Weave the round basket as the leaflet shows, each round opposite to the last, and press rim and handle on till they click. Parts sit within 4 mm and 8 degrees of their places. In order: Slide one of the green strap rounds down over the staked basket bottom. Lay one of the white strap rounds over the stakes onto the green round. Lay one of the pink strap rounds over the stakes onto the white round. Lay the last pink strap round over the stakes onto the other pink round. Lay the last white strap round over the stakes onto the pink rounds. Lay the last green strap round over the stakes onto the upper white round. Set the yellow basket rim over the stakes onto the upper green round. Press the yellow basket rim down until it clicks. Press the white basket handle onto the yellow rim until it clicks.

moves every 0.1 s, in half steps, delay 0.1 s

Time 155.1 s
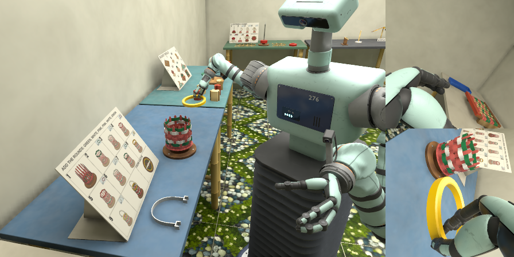C527 R505617585463590523451502413020t518530605i518551606m503573605e584605560 L543583339401515492492503600080t513510603i518411604m503411605e627638371

R468450418498486503500e484484513
R469452417497486501500e477484516
R469456417497488501500e472482517
R466462414499488502500
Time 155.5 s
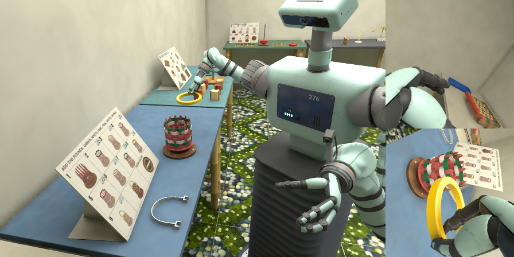C527 R497605565461590518460501408020t518530605i518551606m503573605e581601563 L543583339401514492492503600080t513510603i518411604m503411605e628638371

R465468412499488502500
R467476410497486501500
R467484410497486501500e449496511
R465494412499488502500e443508505
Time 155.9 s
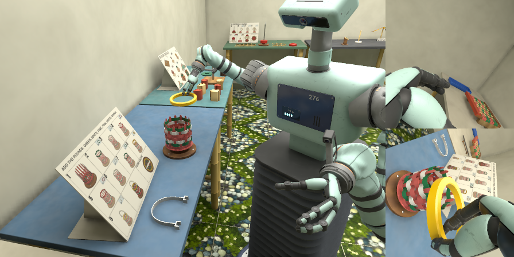C527 R490599545459590514469501405020t518530605i518551606m503573605e573596567 L543583339401515492492503600080t513510603i518411604m503411605e628638371

R468508416499490502500
R473518426499492502500
R480522443
R488520461499496502500
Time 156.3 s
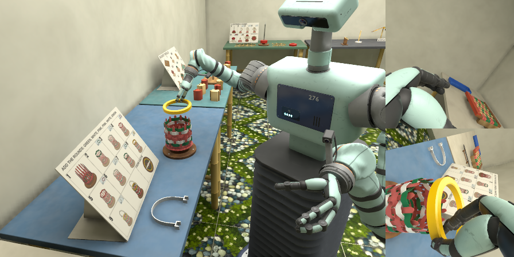C527 R483601527458590511476501403020t518530605i518551606m503573605e561598567 L543583339401515492492503600080t513510603i518411604m503411605e627638371

R495510479
hold
hold
hold
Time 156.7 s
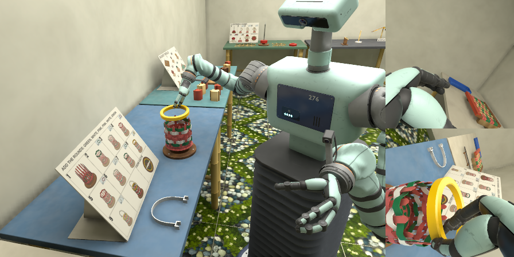C527 R481604521458590510477500403020t518530605i518551606m503573605e558601566 L543583339401515492492503600080t513510603i518411604m503411605e628638371

R507508500495500504500
R512520501489500505500
R512526501491500503500
R510528499493500503500e520544475
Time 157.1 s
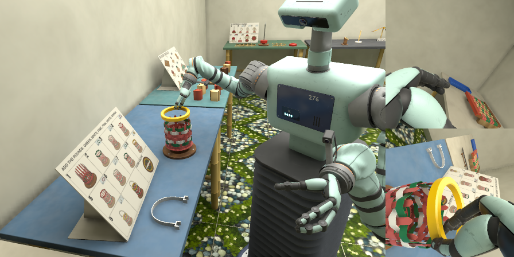C527 R482607521456590506478496403020t518530605i518551606m503573605e561605563 L543583339401515492492503600080t513510603i518411604m503411605e628638371

R507524500496500502500
R503518499
R502514501
R502510501
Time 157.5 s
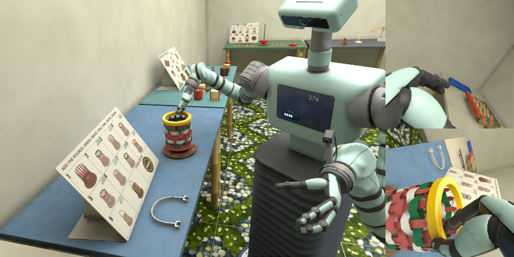C527 R482613521455589503478492403020t518530605i518551606m503573605e564612559 L543583339401515492492503600080t513510603i518411604m503411605e627638371

R503508499
R503504499
R503500499
Rt498498500
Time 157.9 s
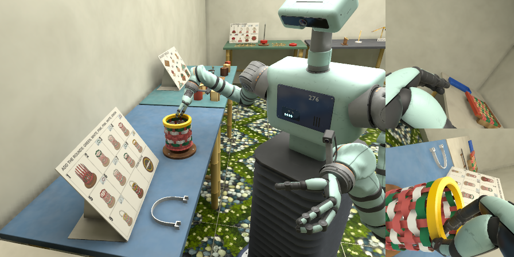C527 R482616521455589503478492403020t518530605i518551606m503573605e565614558 L543583339401515492492503600080t513510603i518411604m503411605e627638371

Rt498499500
hold
Rt499494500i500504500m500508500
Rt503489500i499505500m500509500
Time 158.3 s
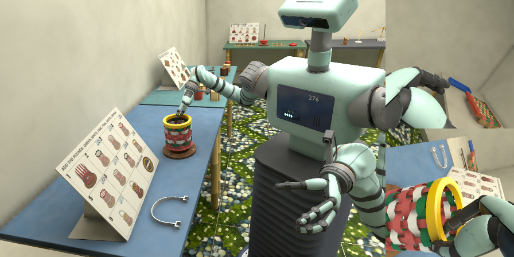C527 R482616521455589504478493403021t517528605i517550606m503573605e565614558 L543583339401515492492503600080t513510603i518411604m503411605e627638371

Rt505484502i499509502m500509500
Rt504482501i500509501m500509499
Rt500482500i500509501m500509499
Rt497482498i500509500m500509498
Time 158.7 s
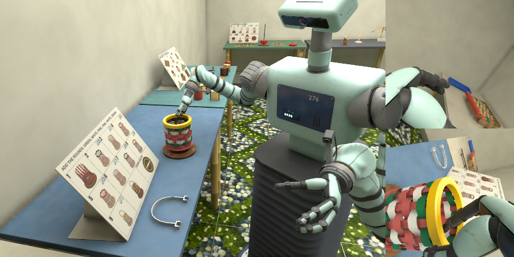C527 R482616521455589504478493403046t521513606i517558608m503584605e565614558 L543583339401515492492503600080t513510603i518411604m503411605e627638371

Rt497484498i500509501m500507499
Rt497487497i501509500m500505499
Rt498489497i501509499m500503500
Rt498490496i501509499m500503500
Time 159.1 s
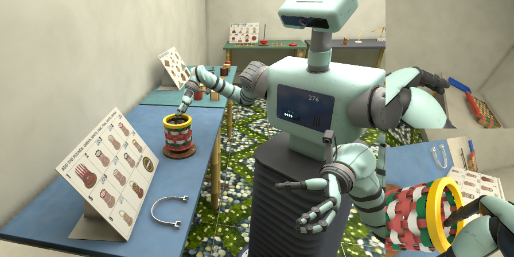C527 R482616521455589504478493403076t518493604i517570608m503593604e565614558 L543583339401515492492503600080t513510603i518411604m503411605e627638371

Ri500509499m500503500
Rt499495498i500509498m500503500
Rt500499500i500509498
Rt497512504i500503499m500490502
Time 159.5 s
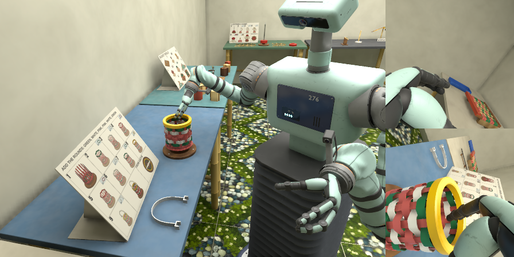C527 R482616521455589504478493403081t516483601i518580607m503597604e565614558 L543583339401515492492503600080t513510603i518411604m503411605e627638371

R503488499t497518504i500495499m500483501
R501478498i500488500m500482501
R498472492499500490500t499513501i500490500m500488500
R495472482498500477500t500511500i500489500m500489500
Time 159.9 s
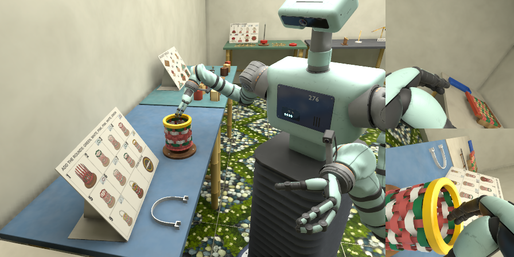C527 R482614521455589504478493403075t513495604i518580606m503585605e564613559 L543583339401515492492503600080t513510603i518411604m503411605e627638371

R490480472497500469500t500510500i500489500m500488500
R487490462496498466500t500509500i500490500m500488500
R485496458496498466500t500509500i500489500m500488500
R487500462496500466500t500510500i500494500m500489500
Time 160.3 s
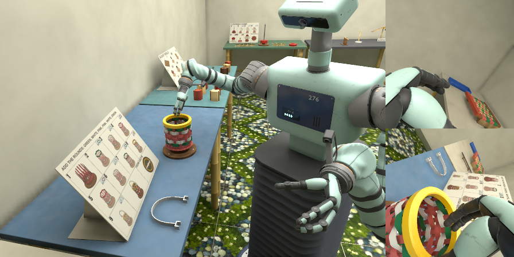C527 R481610515476597502477496403045t513509605i518565606m503569605e553598566 L543583339401515492492503600080t513510603i518411604m503411605e627638371

R491506470497500472500t500509500i500495500m500495500e448470499
R493512478498498477500t500503500m500496500
R498514489499498487500m500499500
R502514497498500496500t501507498i500494498m500496499
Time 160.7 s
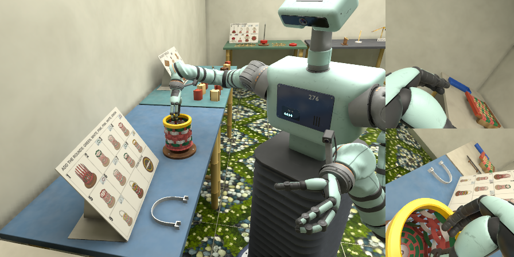C527 R478613508499600501477500403027t513519605i518558606m503560605e541590567 L543583339401515492492503600080t513510603i518411604m503411605e628638371

R504512498t500503500i500500499m500499500
R503512499i500501500
R503512499
R503510499
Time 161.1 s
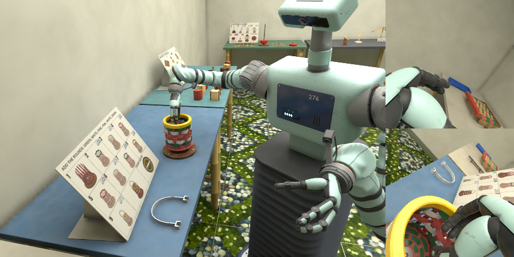C527 R478616507501600500478500403021t513522604i518555605m503557605e541592566 L543583339401515492492503600080t513510603i518411604m503411605e628638371

R503506499
hold
R504492501
R504482501
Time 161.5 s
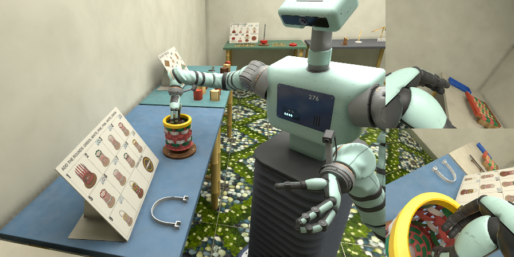C527 R478618507501600500478500403023t513521605i518557605m503557605e541593566 L543583339401515492492503600080t513510603i518411604m503411605e628638371

R503474499
R501470498
R502474501
R502480501
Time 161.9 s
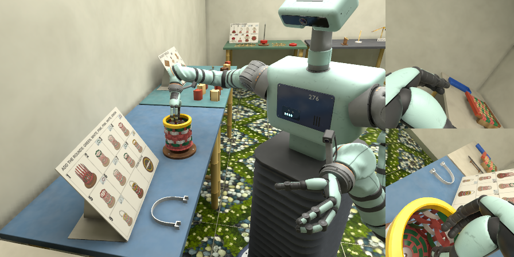C527 R478614507500600500477500403023t513521605i518557605m503557605e540590567 L543583339401515492492503600080t513510603i518411604m503411605e628638371

R503488499
hold
hold
Rt502493500i500507500m500507500
Rt502479500i500520500m500519500
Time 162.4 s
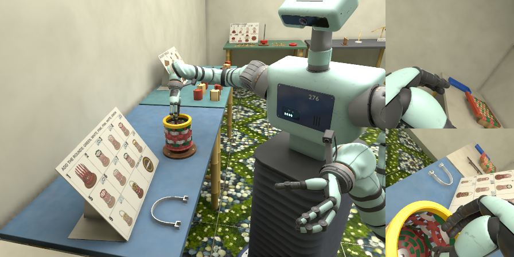C527 R478612507500600500478500403023t513521605i518557605m503557605e540589567 L543583339401515492492503600080t513510603i518411604m503411605e628638371

Rt502469499i500521501m500526502
Rt502471497i500522498m500527500
Rt501478495i501517497m500523498
Ri501515496m500515497
